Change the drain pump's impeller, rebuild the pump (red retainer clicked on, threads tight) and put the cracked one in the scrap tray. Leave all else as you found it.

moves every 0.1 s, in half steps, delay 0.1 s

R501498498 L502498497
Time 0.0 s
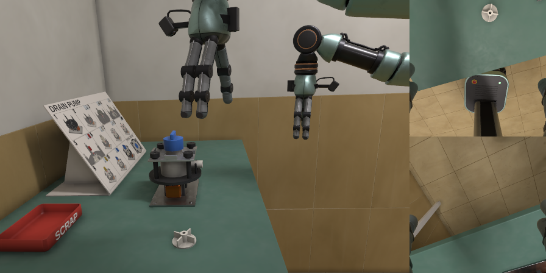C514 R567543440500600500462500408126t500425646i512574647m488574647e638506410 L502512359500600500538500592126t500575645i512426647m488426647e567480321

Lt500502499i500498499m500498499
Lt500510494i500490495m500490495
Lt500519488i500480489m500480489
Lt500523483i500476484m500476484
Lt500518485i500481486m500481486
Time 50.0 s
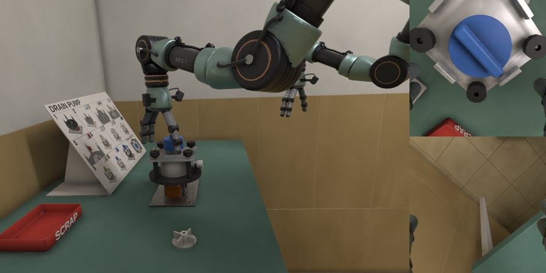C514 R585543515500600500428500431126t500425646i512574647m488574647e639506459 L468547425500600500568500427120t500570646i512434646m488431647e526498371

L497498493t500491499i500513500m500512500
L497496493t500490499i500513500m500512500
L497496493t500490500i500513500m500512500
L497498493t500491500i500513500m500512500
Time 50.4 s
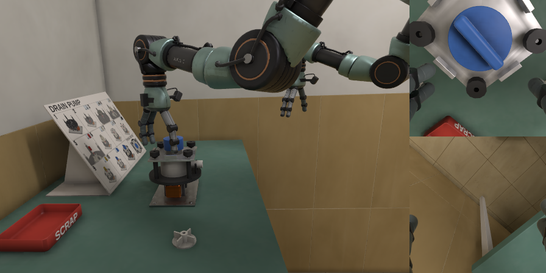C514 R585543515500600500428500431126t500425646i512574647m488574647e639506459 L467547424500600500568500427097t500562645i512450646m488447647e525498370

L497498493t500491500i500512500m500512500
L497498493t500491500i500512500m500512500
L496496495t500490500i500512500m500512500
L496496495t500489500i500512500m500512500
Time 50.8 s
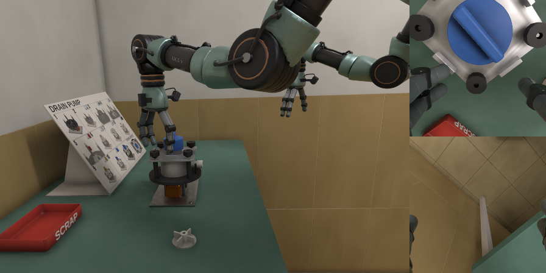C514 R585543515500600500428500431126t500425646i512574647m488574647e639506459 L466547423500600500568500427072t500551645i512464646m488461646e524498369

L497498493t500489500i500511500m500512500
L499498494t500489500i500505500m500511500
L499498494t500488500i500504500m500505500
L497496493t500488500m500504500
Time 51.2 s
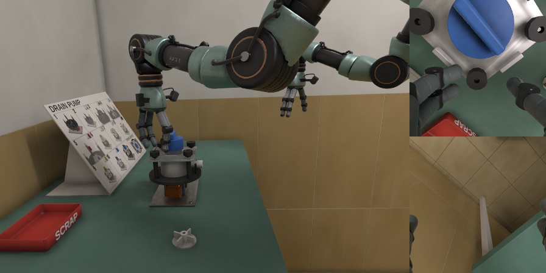C514 R585543515500600500428500431126t500425646i512574647m488574647e639506459 L465546422500600500568500427046t500539645i512477646m488475647e524498369

L497498493t500488500
L498502496t500496499i500505499m500506499
L501508498t500483494i500515495m500515495
L503512499t500496499i500502499m500503499
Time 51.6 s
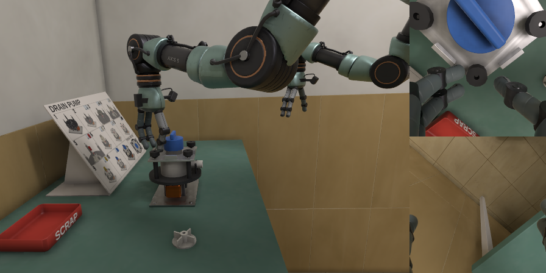C514 R585543515500600500428500431126t500425646i512574647m488574647e639506459 L464547421500600500568500427030t500526645i512479646m488479646e523498368

L504512498t500485496i500508498m500508498
L502510497t500505503i500492503m500491503
L502512497i500491503m500491503
L502514497t500509503i500489503m500489503
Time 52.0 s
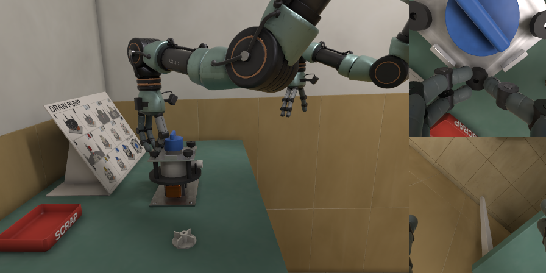C514 R585543515500600500428500431126t500425646i512574647m488574647e639506459 L464549422500600500568501427012t500515643i512486644m488487644e523498368

L502516497i500488504m500488504
L501518498t500501500i500488504m500488503
Li500493502m500487504
Lt500499500i500501500m500485505
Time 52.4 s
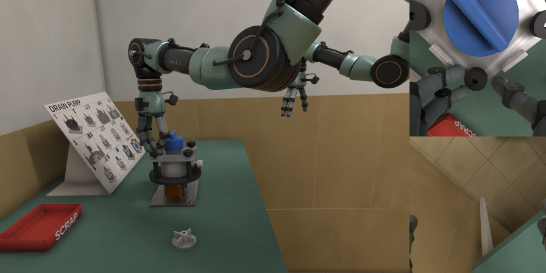C514 R586543515500600500428500431126t500425646i512574647m488574647e638506460 L464549421499600501568501427026t500523645i512476647m488485643e523498368

Li500504499m500483506
Lt500497500i500506499m500491505
Lt500495500i500507499m500497504
Li500506500m500498504
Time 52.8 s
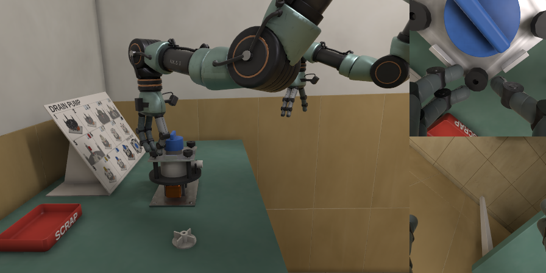C514 R586543515500600500428500431126t500425646i512574647m488574647e638506460 L464549421499600501568501427024t500522645i512478647m488485643e524498368

Lt500496500i500505500m500498504
Lt500501500i500505500m500498504
Li500506500
Li500505500m500499503
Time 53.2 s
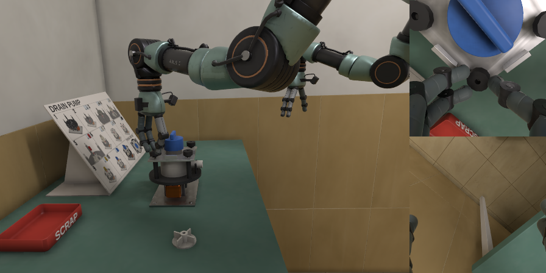C514 R586543515500600500428500431126t500425646i512574647m488574647e638506460 L464549422498600501568502427017t500520646i512484647m488487644e523498368

Lt500499500i500506500m500499503
Li500501500m500499503
Lm500499503
Lm500499503
L507516493i500500499m500500502
Lt500498499i500502499m500495502
Lt500492497i500507498m500500501
Lt500486495i500511496m500504500
Lt500488496i500509497
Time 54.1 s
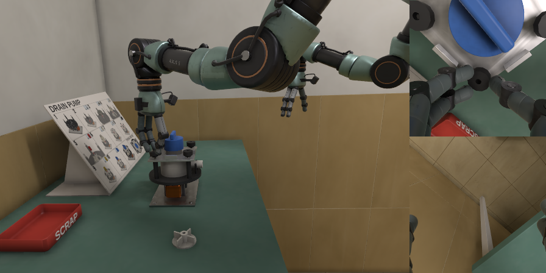C514 R586543515500600500428500431126t500425646i512574647m488574647e638506460 L464549422498600501568502427015t500520646i512488647m488488644e523498368

L507514493498496496500t500494498i500504498m500501501
L506512494498476496500t500495499i500504499m500500502
L506508494498456496500m500502501
L506500494499446497500
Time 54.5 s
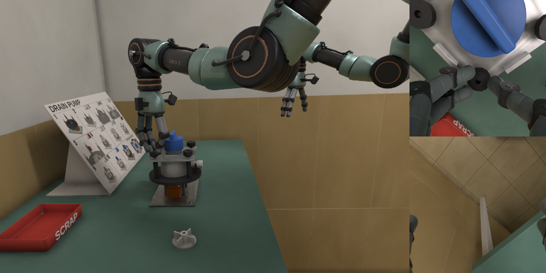C514 R586543515500600500428500431126t500425646i512574647m488574647e638506460 L464549422499600501574502432014t500519645i512489646m488487644e523498369

L505492491499450497500t500494498i500505498m500501501
L503484483t500494498i500507498m500503500
L502482471498500499500t500495498
L503490446500516500500t500496498i500508497m500503499
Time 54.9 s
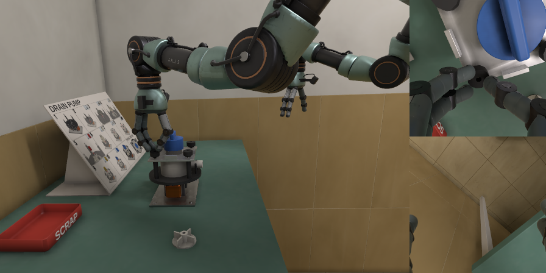C514 R585543515500600500428500431126t500425646i512574647m488574647e639506459 L464547421499600500591501458008t500514644i512489647m488488645e523498367

L502500428501526498500t500496498i500507497m500503499
L500514416501530498500t500496499m500504499
L500526416500532500500t500502503i500500502m500500502
L502546433500530500500t500502503m500500502
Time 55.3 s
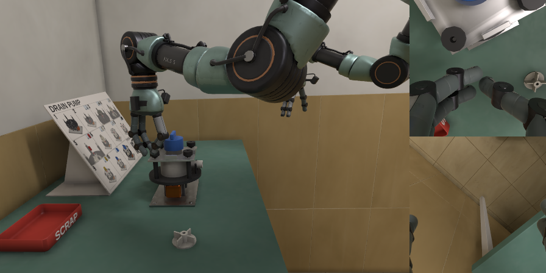C514 R586543515500600500428500431126t500425646i512574647m488574647e639506459 L464547406500600500582500443000t500509642i512497644m488492644e523500353

L501564456500526500500t500501503m500501502
L500552477500518500500t500497501m500503501
Lt500496500m500504500
L502500501t500495500
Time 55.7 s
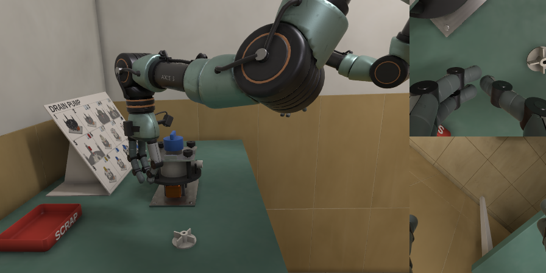C514 R585543515500600500428500431126t500425646i512574647m488574647e639506460 L464559396500600500570500429000t500510646i512496646m488493647e524501344

Lt500496498i500504498m500504498
L502494501t500494497i500506498m500505498
L502476513t500500498i500500499m500499499
L501454529t500509501i500489501m500489501
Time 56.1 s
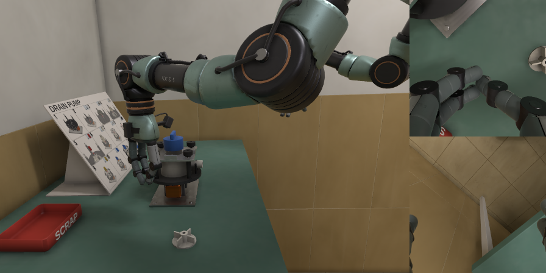C514 R585543515500600500428500431126t500425646i512574647m488574647e638506460 L464559396500600500570500428000t500506645i512497646m488496646e524501344

L502432546500502500500t500516501i500482501m500483501
L504426559i500483501m500485501
L503444570500502500500
L505474571498502499500
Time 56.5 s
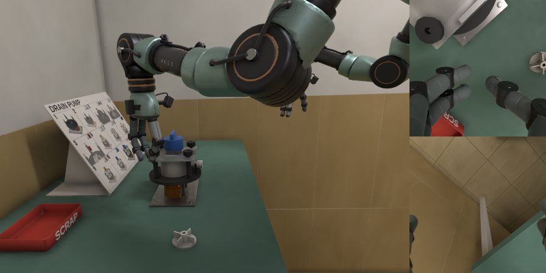C514 R585543515500600500428500431126t500425646i512574647m488574647e638506459 L464546406500600501569501428019t500519645i512483647m488483646e522500352

L505498564m500498500
L502510553
L502508527
L502500508
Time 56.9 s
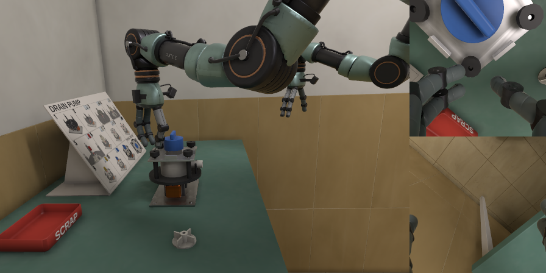C514 R585543515500600500428500431126t500425646i512574647m488574647e639506459 L464544420501600500568499427026t500522645i512478647m488479647e522498367

hold
hold
L502514497
L501528498
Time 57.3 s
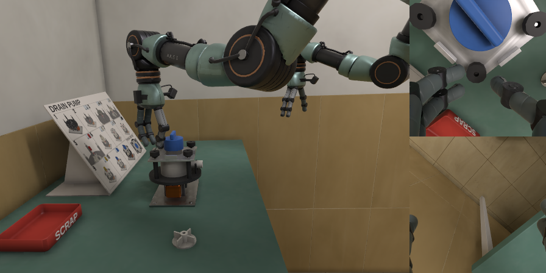C514 R585543515500600500428500431126t500425646i512574647m488574647e639506459 L464544421500600500568500427027t500522645i512478647m488479647e523497368

L501528498
L501522498
L502514497
hold
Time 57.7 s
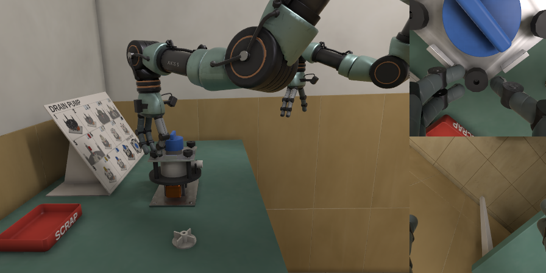C514 R585543515500600500428500431126t500425646i512574647m488574647e639506459 L464550421501600500568500427026t500522645i512479647m488479647e523498368

hold
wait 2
Lt500496500i500503500m500504500
Li500504500m500505500
Lt500495500i500505500m500505500
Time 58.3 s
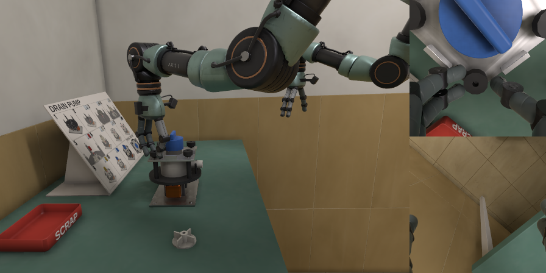C514 R585543515500600500428500431126t500425646i512574647m488574647e639506459 L464551421500600500568500427025t500522645i512480646m488479647e523498368

Lt500495500i500505500m500505500
Lt500501500i500499500m500505500
Lt500495498i500504498m500504498
Lt500488495i500509496m500508496
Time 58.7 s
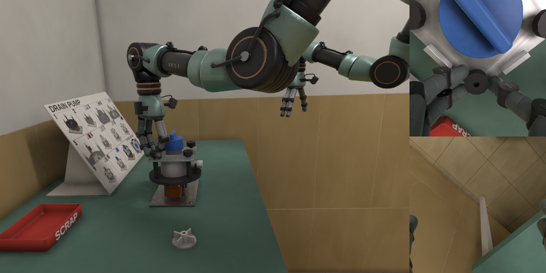C514 R585543515500600500428500431126t500425646i512574647m488574647e639506459 L464551421500600500568500427019t500519646i512482647m488483647e523498368

Lm500507497
L501498498500496500500
L501498498500474500500m500508498
L501496498499450502500
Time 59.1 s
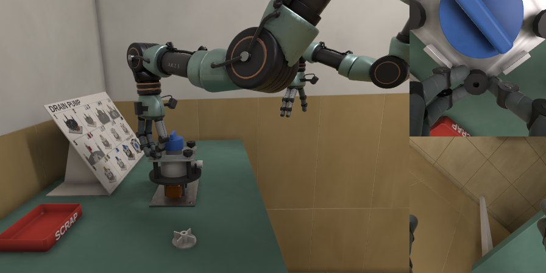C514 R585543515500600500428500431126t500425646i512574647m488574647e639506459 L464551421501600500569500428017t500517645i512483646m488484646e523498368

L503496499499438502500m500508497
L503498499500436500500
L501496498502436501500t500489496i500509498m500508497
L501492498502436501500t500487495i500510497m500509496
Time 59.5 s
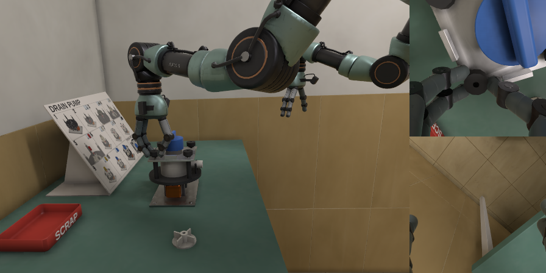C514 R585543515500600500428500431126t500425646i512574647m488574647e639506459 L464551421500600500593500463017t500517645i512483646m488484646e524498368

L501484498500436500500t500486494i500511496m500511496
L500476496500442500500t500485494i500512496
L501476487500478500500
L502480473500516500500t500490496i500508497m500507497
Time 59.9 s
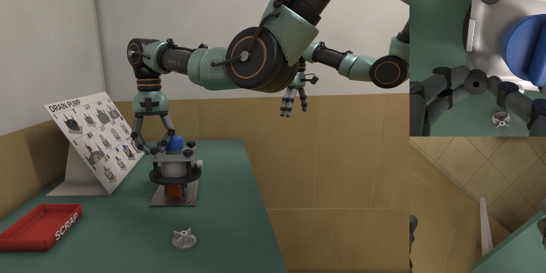C514 R585543515500600500428500431126t500425646i512574647m488574647e639506459 L464548421500600500600500509016t500517645i512484646m488484646e523498368

L500490451500544500500
L501502430500558500500
L500516416500570500500t500489496i500509497m500508497
L500526416500574500500t500488495i500510496m500510497
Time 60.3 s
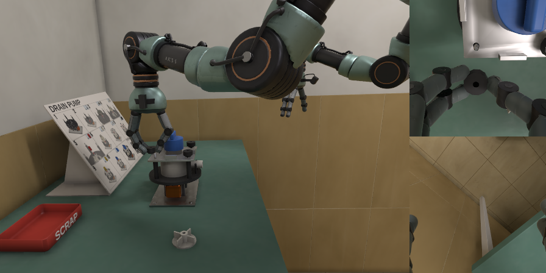C514 R585543515500600500428500431126t500425646i512574647m488574647e639506459 L464546411500600500598500483017t500517645i512483646m488484646e523500358

L502544433500572500500t500486494i500512496m500511496
L500562455500566500500t500485494
L500582477500546500500
L501594494500524500500m500511496
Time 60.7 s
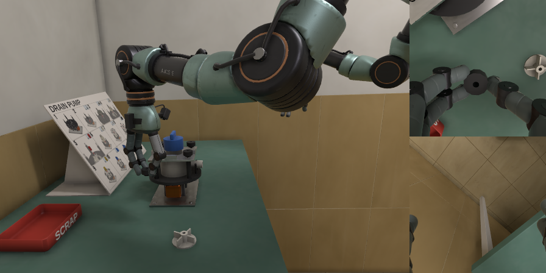C514 R585543515500600500428500431126t500425646i512574647m488574647e639506459 L464556396500600500575500434016t500517645i512483646m488484646e524501344

L503592499
L503580499
L504562498
L503540499
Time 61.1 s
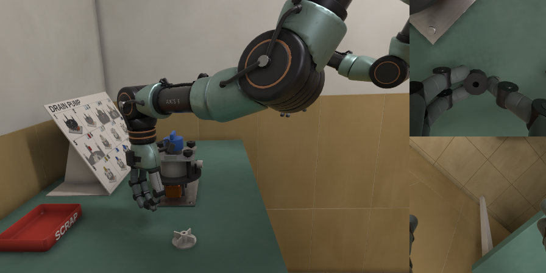C514 R585543515500600500428500431126t500425646i512574647m488574647e638506460 L464577396500600500568500427016t500517645i512483646m488484646e526503348

L503520499t500488495i500511496m500509497
Lt500490497i500509497m500508498
hold
L501498498t500489496
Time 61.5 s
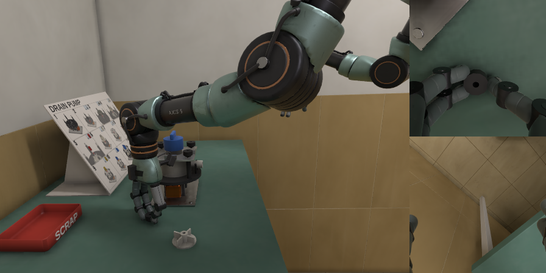C514 R585543515500600500428500431126t500425646i512574647m488574647e639506459 L464583396500600500568500427016t500517645i512483646m488484646e526503350

Lt500492497i500507498m500506498
Lt500497499i500502499m500502499
Lt500501500i500499500m500499500
Lt500502500i500498500m500498500
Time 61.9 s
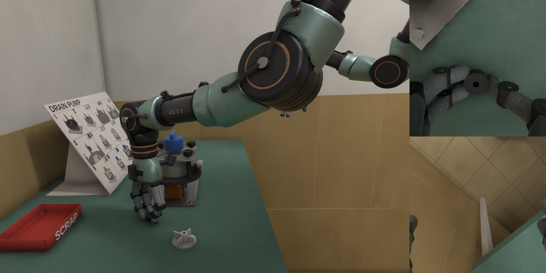C514 R585543515500600500428500431126t500425646i512574647m488574647e639506459 L464582396500600500568500427018t500518645i512483646m488483647e526503350

Lt500503500i500497500m500497500
Lt500503500m500497500
hold
Lt500502500m500498500
Lt500502500m500498500
L503492499
L503484499m500499500
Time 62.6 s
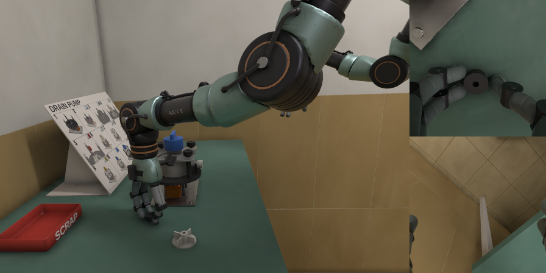C514 R585543515500600500428500431126t500425646i512574647m488574647e639506459 L464582395500600500568500427025t500522645i512480646m488479646e526503350

L500462500
L500438500i500499500
L501414498
L504400498
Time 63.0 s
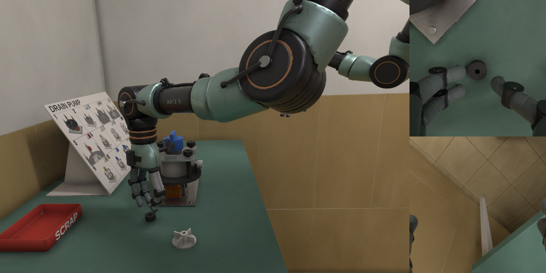C514 R585543515500600500428500431126t500425646i512574647m488574647e639506459 L464572396500600500568501427027t500523645i512479646m488479646e526503347

L504396500
L512408507
L527430524
L546456540
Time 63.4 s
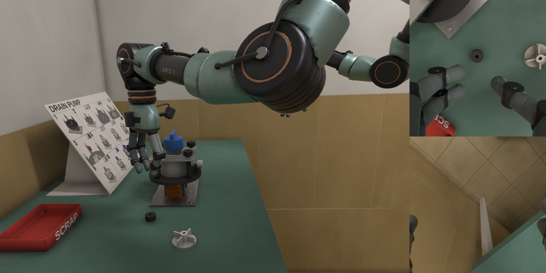C514 R585543515500600500428500431126t500425646i512574647m488574647e639506459 L465552397499600500568501427027t500523645i512479647m488479646e524501343

L566474557
L580482568
L586486574
R503498499 L584486573
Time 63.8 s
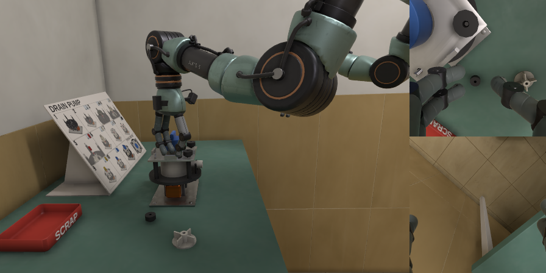C514 R585543515500600500428500431126t500425646i512574647m488574647e638506460 L480546410500600500568501427027t500523645i512479647m488479646e532505352

L579486574
L569488578
L542492585
L510494586
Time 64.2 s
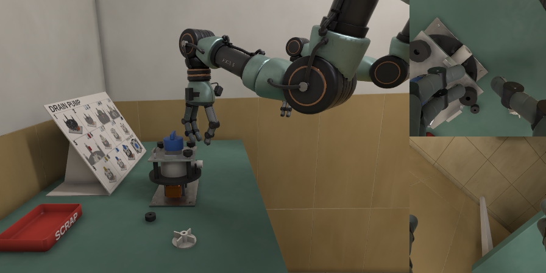C514 R585543515500600500428500431126t500425646i512574647m488574647e638506460 L496544427500600500568500427027t500523645i512479647m488479646e548508370

L483496574
L464498551
L457508523
L460520504502500501500
